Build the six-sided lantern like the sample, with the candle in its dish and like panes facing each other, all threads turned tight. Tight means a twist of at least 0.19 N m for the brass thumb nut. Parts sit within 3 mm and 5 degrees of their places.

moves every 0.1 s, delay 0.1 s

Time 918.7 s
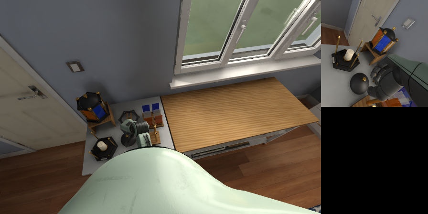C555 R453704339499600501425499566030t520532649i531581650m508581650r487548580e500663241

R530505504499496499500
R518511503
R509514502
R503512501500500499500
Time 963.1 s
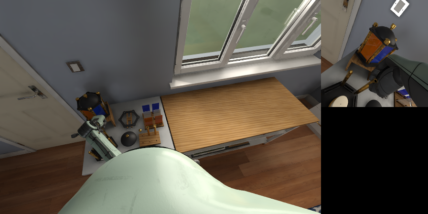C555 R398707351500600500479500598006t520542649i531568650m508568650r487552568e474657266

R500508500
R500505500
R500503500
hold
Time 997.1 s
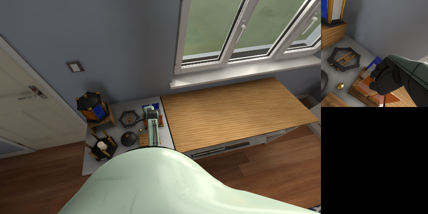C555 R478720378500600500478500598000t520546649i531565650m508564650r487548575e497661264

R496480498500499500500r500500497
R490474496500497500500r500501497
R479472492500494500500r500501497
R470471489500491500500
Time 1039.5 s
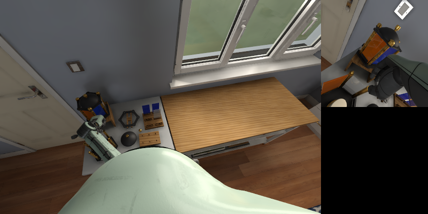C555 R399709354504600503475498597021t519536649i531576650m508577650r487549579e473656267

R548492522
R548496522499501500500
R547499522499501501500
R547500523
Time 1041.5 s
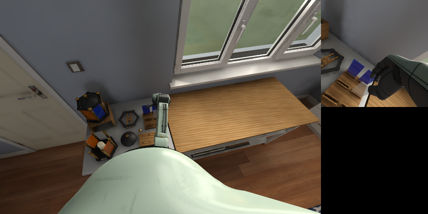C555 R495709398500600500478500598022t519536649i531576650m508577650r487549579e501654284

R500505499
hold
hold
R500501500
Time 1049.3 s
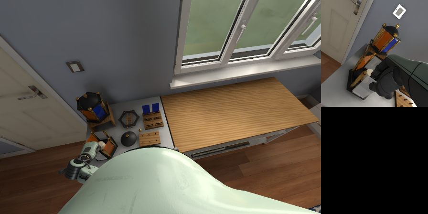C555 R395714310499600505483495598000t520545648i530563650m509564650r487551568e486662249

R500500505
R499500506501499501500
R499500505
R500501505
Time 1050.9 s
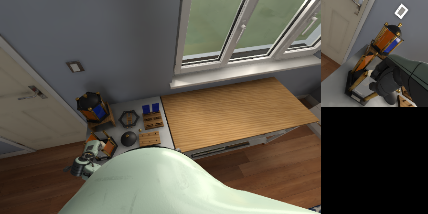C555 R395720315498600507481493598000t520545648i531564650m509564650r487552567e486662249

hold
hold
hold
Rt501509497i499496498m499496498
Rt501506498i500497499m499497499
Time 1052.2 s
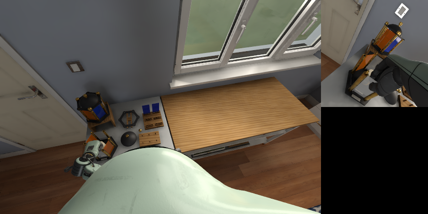C555 R395721315498600507481493598001t520544649i531564650m508564650r487550573e486662249

Rt500501500r500500501
Ri500499500m500499500r500500499
Rt500499500i500500499m500501500r500501498
Ri500501500
Rt500499500i500502500m500502500
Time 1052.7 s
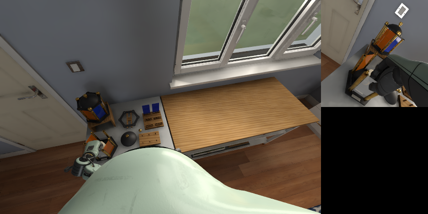C555 R395721315498600507481493598003t519543649i531564650m508565650r487550574e486662249

Rt500499500
Rt500497500i500503500m500503500
Rt500496500i500506500m500507500r500499503
Rt500498500r500499504
Rr500499505
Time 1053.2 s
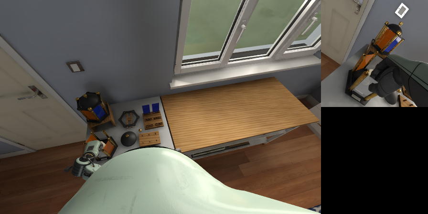C555 R395721315498600507481493598009t519540649i531568650m508568650r487550574e486662249

hold
hold
R500499500i500501500r500500501
R500495500t500497500i500504500m500503500
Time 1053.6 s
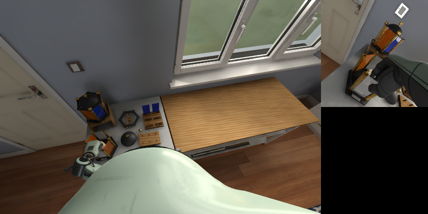C555 R395721315498600507481493598014t519539649i531572650m508573650r487549579e486662249

R500489500t500496500i500505500m500504500
R500484500
R500481500
R503482504
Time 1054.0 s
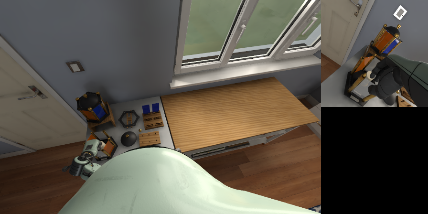C555 R395716315498600507481492598022t519536649i531577650m508577651r487549579e486662249

R507485509499500501500
R515486517
R521484526499500501500
R525482531499500502500
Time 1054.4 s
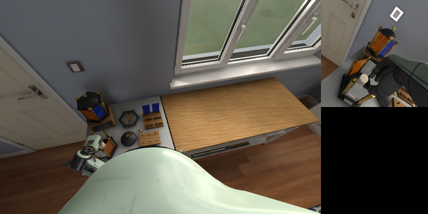C555 R401708322496600506481494598022t519535649i531577650m508577651r487549579e489662249

R527481533499500502500
R525485530
R522490527500500501500
R524495529499499502500
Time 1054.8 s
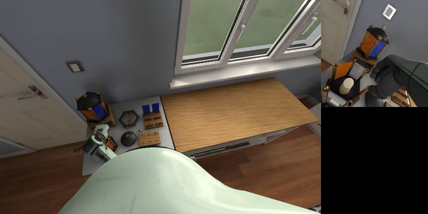C555 R410702334494600504481495598022t519535649i531577650m508577651r487549579e491662250

R527498535
R531500539499500501500
R533500540499500502500
R533500541499500502500
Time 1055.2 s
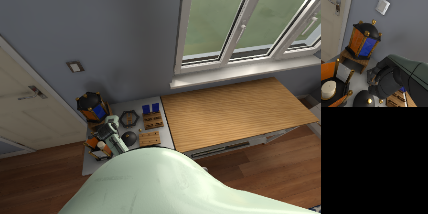C555 R423701349491600502480497598022t519535649i531577650m508577651r487549579e491662253

R533501540500500502500
R533501540500500502500
R533502540499500502500
R533502541
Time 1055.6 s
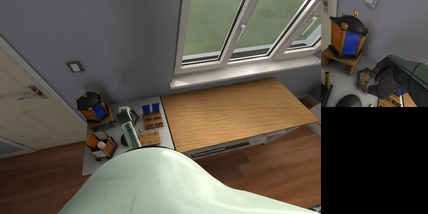C555 R439701369487599499479498598022t519535649i531577650m508577651r487549579e491661263

R533504541499500501500
R533505541499500502500
R533504541499500502500
R533504540499500502500
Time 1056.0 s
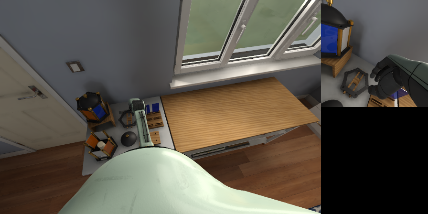C555 R452703385484599497479499598022t519535649i531577650m508577651r487549579e492658273

R533504540
R531504538500500501500
R528503535500500502500
R522503527
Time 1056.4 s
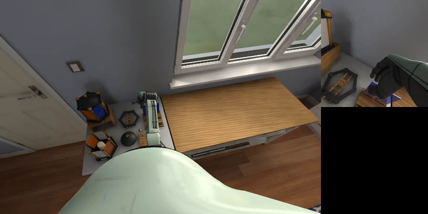C555 R466705402481598496478500598022t519535649i531577650m508577651r487549579e495652289

R515504517500500501500
R507509508500500500500
R501514502
R500513500
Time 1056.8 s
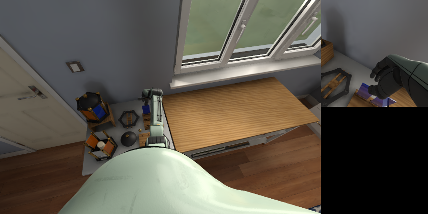C555 R472708409480598495478501598022t519535649i531577650m508577651r487549579e497647297

R500508500
hold
R500501500
hold
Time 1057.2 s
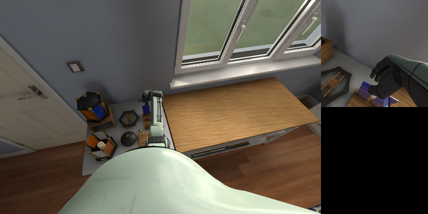C555 R472711409480598495478500598022t519535649i531577650m508577651r487549579e497647298

hold
R499505500
R500511499
R500516499
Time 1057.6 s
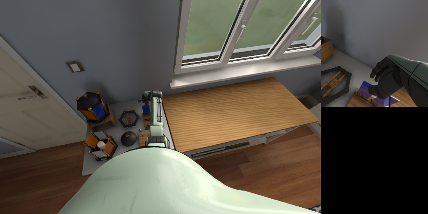C555 R472713409480598495478500598022t519535649i531577650m508577651r487549579e497647298

R500519500
R500516500
R500510500
R500505500
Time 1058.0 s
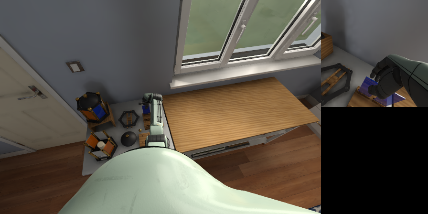C555 R472720409480598495478500598022t519535649i531577650m508577651r487549579e497646299

hold
hold
Rt500504499i500498500m500497499
Rt500508500i500494500m500494500
Rt500507500m500494500
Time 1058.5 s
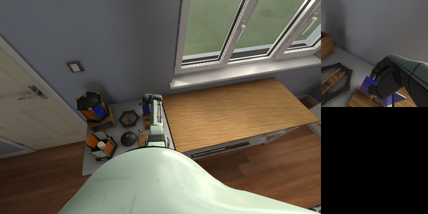C555 R472721409480598495478500598019t519537649i531576650m508575650r487549579e497646299

Rt500505500i500494500m500494500
Rt500505500i500494500m500494500
Rt500505500i500494500m500494500
Rt500505500i499494500m500494500
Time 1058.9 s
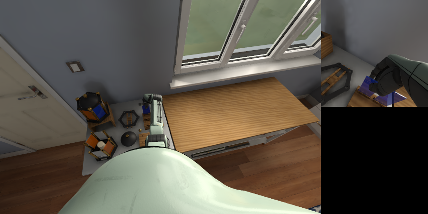C555 R472721409480598495478500598004t519545649i531568650m508567650r487549579e497646299

Rt500501499i499498499m500498499
Rt501506498i499497499m500497498r500500499
Rt501512496i499496498m499496497r500500496
R500499500t502514495i499495498m499494497
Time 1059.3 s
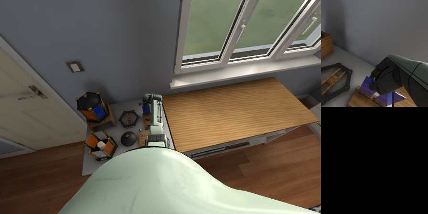C555 R472721409480598495478500598001t519546649i531566650m508565650r487549579e497646299

R500494500r500500496
R500488499t501513496i499494498m500493497r500500497
R497483496500502500500r500500497
R492481492500504500500r500500497
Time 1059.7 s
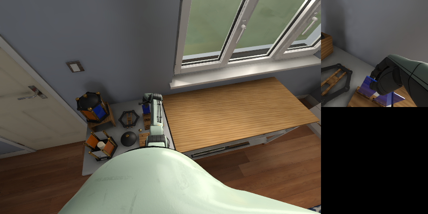C555 R472718408480598496479500598000t519547649i531565650m508565650r487549574e497648297

R482484483500509500500r500501497
R474489474500513500500
R469493468500516500500r500501497
R466493466501517500500
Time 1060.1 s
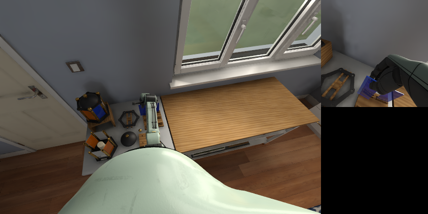C555 R463711400480598499494500600000t519547649i531566650m509565650r487550570e492654283

R465495464501517500500
R465498464500518500500r499501498
R464499464500518500500
R463499463500518500500
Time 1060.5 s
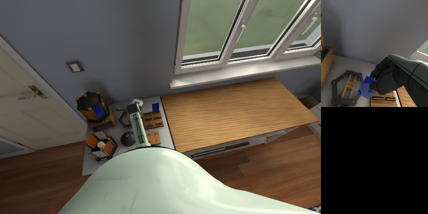C555 R450710387480598505518498598000t519547649i531566650m509565650r487550568e489658272

R463499462500519500500
R463499463500519500500
R462499463500519500500
R462499463499519500500
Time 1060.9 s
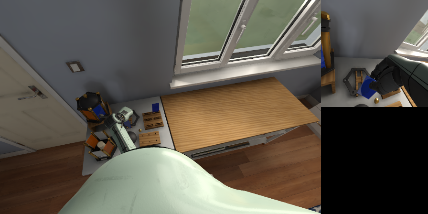C555 R434709371483598512545497589000t519547649i531566650m509565650r486551567e484659265

R462500463499518500500
R463500464499518500500
R468500469499516499500
R475502475499513499500
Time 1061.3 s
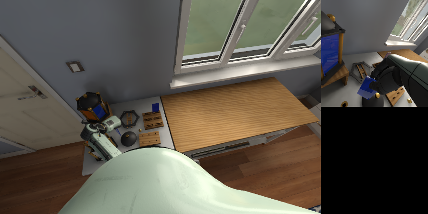C555 R416708353488598518571496570000t519547649i531566650m509565650r486551567e470656265

R484505484498508500500
R492507492
R497509497499501500500
R499509499
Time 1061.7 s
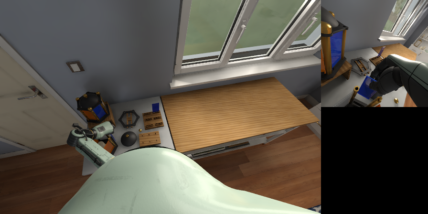C555 R410710347490598519578495563000t519547649i531566650m509565650r486551567e466655266

R499507500
R499505500499499501500
R500503500
R501502500500500500500
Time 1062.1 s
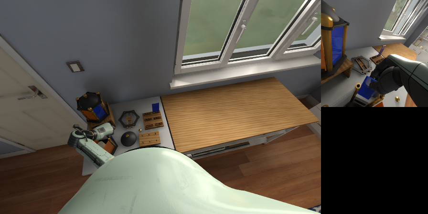C555 R409714347490598518578496563000t519547649i531566650m509565650r486551567e465654266

hold
hold
hold
R499499499
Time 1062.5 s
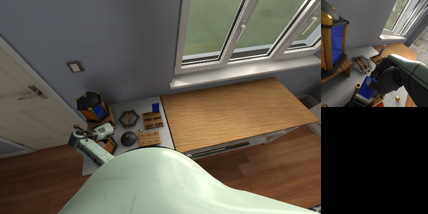C555 R409714347490598518578496563000t519547649i531566650m509565650r486551567e465654266

R498499497500499500500
R497500496
R496500496501499499500
R496500497501499499500
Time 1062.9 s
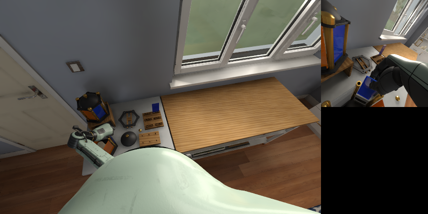C555 R408714345490598519577496563000t519547649i531566650m509565650r486551567e465654266

R496500496500498499500
R496500496
R496501496500499500500
R496502496501499500500
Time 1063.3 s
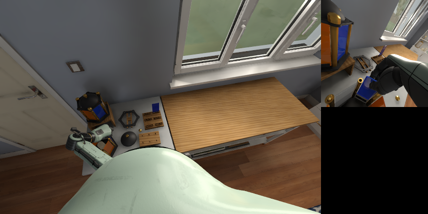C555 R407714344491598519576494565000t519547649i531566650m509565650r486551567e464654265

R497503497
R498504499500499500500
R499505500
R500505500
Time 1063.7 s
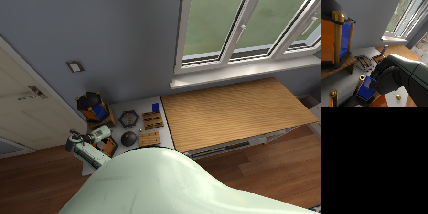C555 R405716343491598519575494566000t519547649i531566650m509565650r486551567e464654265

R501505500
R500505499
R500505499
R500505500
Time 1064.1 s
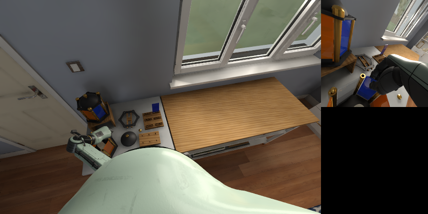C555 R405719343491598519575494566000t519547649i531566650m509565650r486551567e464654265

R500505500
R500505500
R500504500
R500502500
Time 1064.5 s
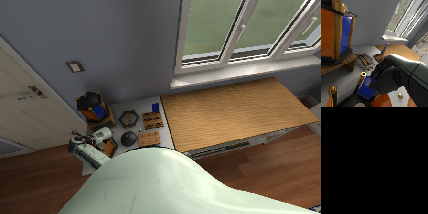C555 R405721343491598519575494566000t519547649i531566650m509565650r486551567e463654265

hold
hold
hold
Rt501511496i499495498m499494497r500501500
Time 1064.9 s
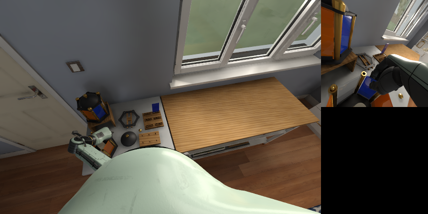C555 R405721343491598519575494566000t519547649i531566650m509565650r486551567e463654265

Rt501508498i499496499m499495498
R500501500t500506498i499497499m499496498
Rt500504498m499497498r501499502
Rt500504499i500498499m500497499r501499503
Rt500503499m500498499r500498504
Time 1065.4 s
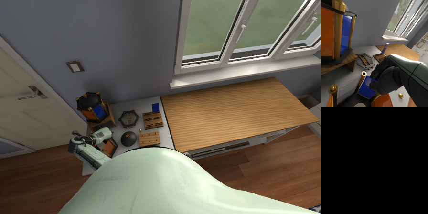C555 R405721343491598519575494566000t519546649i531566650m508565650r486552567e463654265

Rr500499504
Rt500503499r500499504
Rr500499504
Rr500499504
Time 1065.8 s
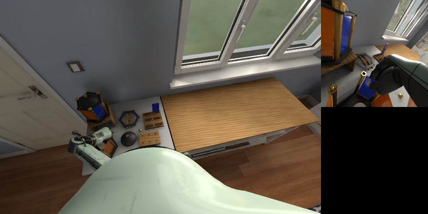C555 R405721343491598519575494566001t519545649i531566650m508565650r486550572e463654265

R500500500i499499500r500499504
hold
Rm500499499
Rr500500502
